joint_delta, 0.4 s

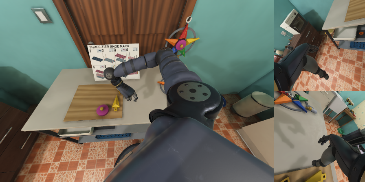R joints 72 54 -93 103 -83 106 36, 376 -301 77, 0 0 -100, -96 -27 0, 71, tips 14 3 124, 24 90 126, 6 90 125, -10 40 66, -21 39 60. L joints -26 43 43 144 57 -91 15, 334 382 189, 0 0 -100, -100 0 0, 96, tips 15 12 123, 21 -106 124, 4 -106 125, -13 -107 122, -28 -104 102. Torso joints 681. Base. Head -49 52. Camera 99 -57 625, 40 -46 -79, -76 -65 0

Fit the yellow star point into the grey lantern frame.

R600361374450506478408501t500500500i500500500m500500500r500500500l500500500 L500500501500501500500500 B500500500
